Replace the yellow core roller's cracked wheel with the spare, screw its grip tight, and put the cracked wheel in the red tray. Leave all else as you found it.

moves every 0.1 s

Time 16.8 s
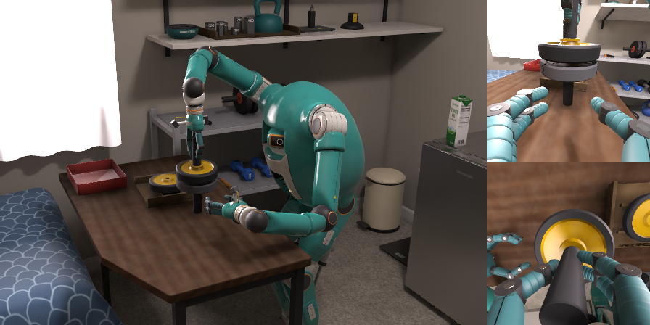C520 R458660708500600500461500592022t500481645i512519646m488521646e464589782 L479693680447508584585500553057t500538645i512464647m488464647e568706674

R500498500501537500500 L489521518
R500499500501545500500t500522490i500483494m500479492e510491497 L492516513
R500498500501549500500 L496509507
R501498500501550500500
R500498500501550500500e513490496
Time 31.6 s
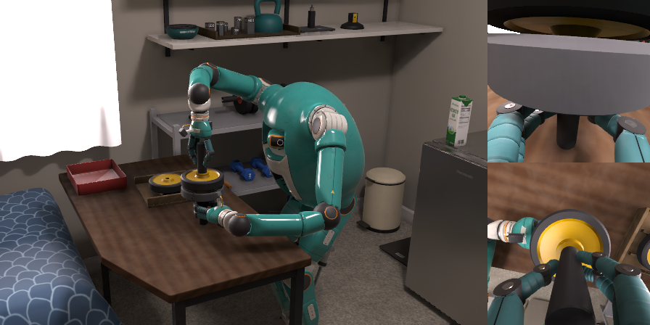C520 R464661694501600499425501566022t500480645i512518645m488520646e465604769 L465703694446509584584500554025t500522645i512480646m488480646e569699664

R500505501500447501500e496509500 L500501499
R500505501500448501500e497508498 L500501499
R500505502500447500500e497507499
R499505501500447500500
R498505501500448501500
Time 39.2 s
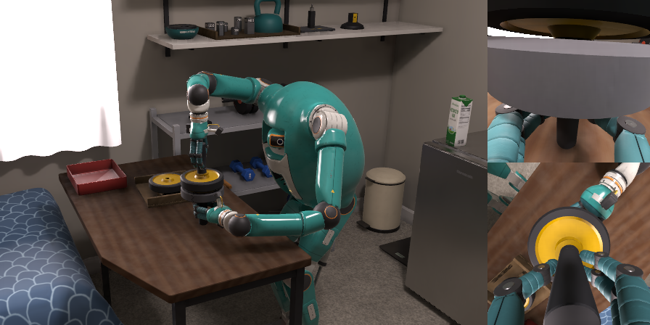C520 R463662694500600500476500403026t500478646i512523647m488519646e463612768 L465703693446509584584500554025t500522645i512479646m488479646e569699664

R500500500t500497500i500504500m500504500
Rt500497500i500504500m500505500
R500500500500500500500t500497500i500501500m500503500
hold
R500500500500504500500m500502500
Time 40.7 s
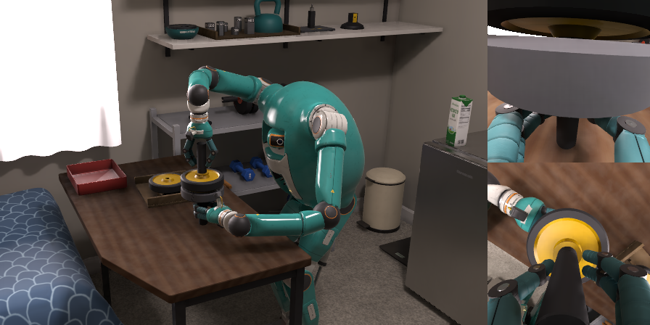C520 R463662694500600500411500546036t500473646i512526647m488525646e465607768 L465703694447509584584500554025t500522645i512479646m488479646e569699664

R499499500501556500500
R499500500501555500500t500501499
R500500500501555500500
R500500499501555500500
R500500500501556500500
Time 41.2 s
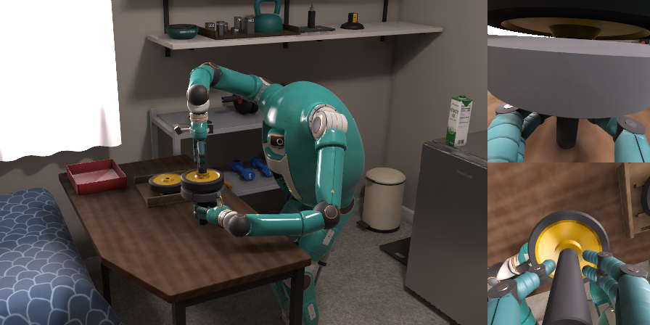C520 R463662694501600500495500600035t500474645i512526647m488525646e467603768 L465703694447509584584500554025t500522645i512479646m488479646e569699664

R500500500501556500500t500499501
R500500500501556500500
R500501500501555500500
R500500500501555500500e507491497
R500500500501555500500
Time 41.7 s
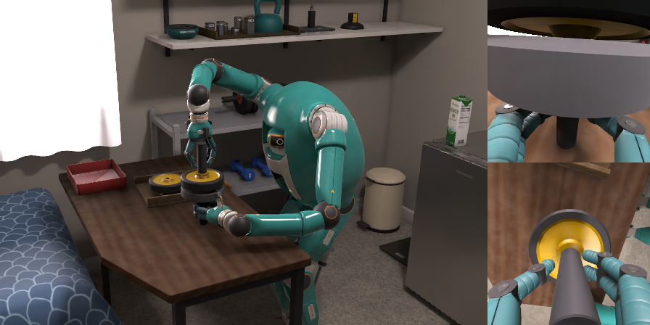C520 R463662694500600500584500554036t500473646i512526647m488525646e469599768 L465703694447509584584500554025t500522645i512479646m488479646e569699664

R500500500501556500500
R500500500501555500500
R500500500501555500500
R500500499501555500500t500506500i500495500m500495500
R500500500501556500500
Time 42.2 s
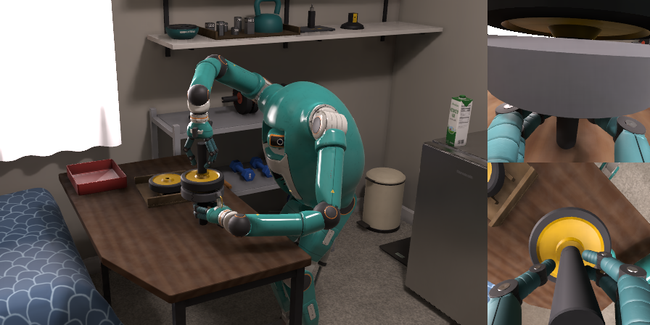C520 R463662694500600500590500456032t500475646i512524647m488524646e473595767 L465703694447509584584500554025t500522645i512479646m488479646e569699664

R499500500501554500500t500506500i500495500e510492497
R499500500501545500500t500506500i500494500m500495500
R499500500501531500500t500501500i500500499m500495500
R500500500500503500500t500506498i500495499m500496499
R500500500499477500500t500514494i500489496m500491497
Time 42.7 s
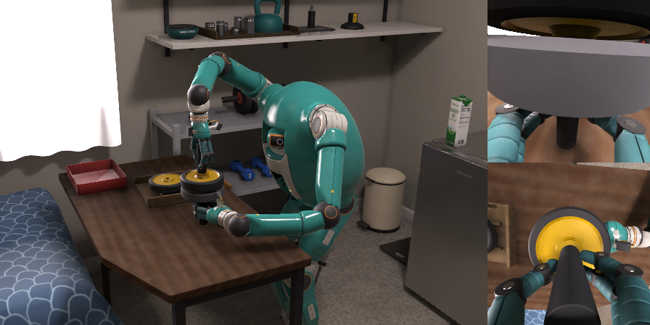C520 R463662694500600500556500417025t500479646i512522647m488520647e476593766 L465703694447509584584500554025t500522645i512479646m488479646e569699664

R499500500499459500500t500518493i500486496m500489496
R499500500499449500500t500513495i500489497m500492497
R500499500499445500500t500513495i500488496m500492497
R500500500499444500500
R500500500500444500500
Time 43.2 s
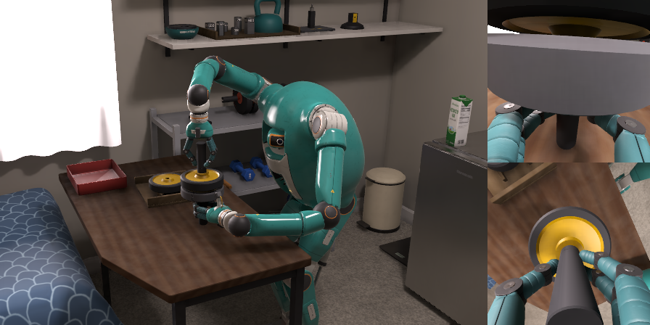C520 R463662694500600500600500504023t500481645i512522647m488519646e471597768 L465703694447509584584500554025t500522645i512479646m488479646e569699664

R500499500500445500500e496507499
R500499500499445500500
R500500500498444500500
R500500500499444500500
R500499500499445500500
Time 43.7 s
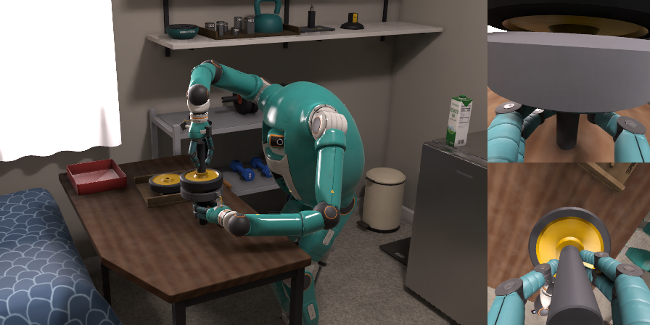C520 R463662694500600500547500588023t500481645i512522647m488519646e468601768 L465703694446509584584500554025t500522645i512479646m488479646e569699664

R500499500499444500500m500491497e496505501
R499500500499445500500
R499500500499445500500
R500499500499445500500
R500499500499444500500
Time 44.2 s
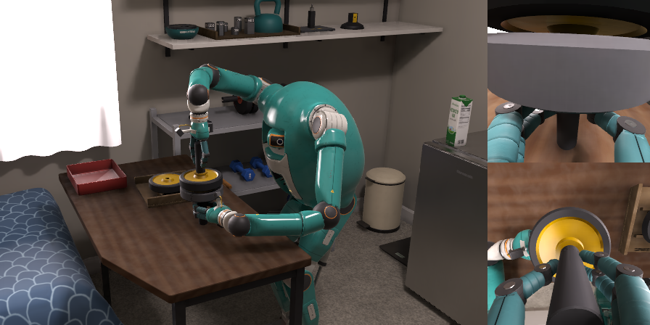C520 R463662694500600500447500585023t500480645i512522647m488519646e466605768 L465703694446509584584500554025t500522645i512479646m488479646e569699664

R499500500499444500500
R499500500499444500500e498504501
R500499500499445500500t500514495i500487496
R500499500499445500500t500516494i500486496m500489497
R500500500499445500500t500518493i500484495m500488496
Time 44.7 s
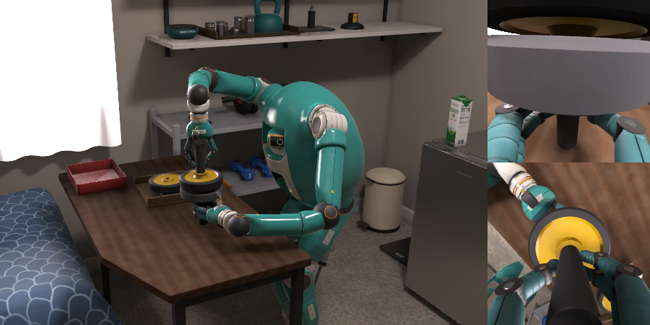C520 R463662694500600500400500497023t500480645i512521647m488519646e464608768 L465703693446509584584499554025t500522645i512479646m488479646e569699664

R500499500499445500500t500519492m500487495
R500499500499444500500t500517493i500486495m500489496
R500499500499444500500t500518493i500484495m500488496
R500499499499446500500t500511496i500490497m500493498
R500499499499451500500t500503499i500497499m500498499e500502500
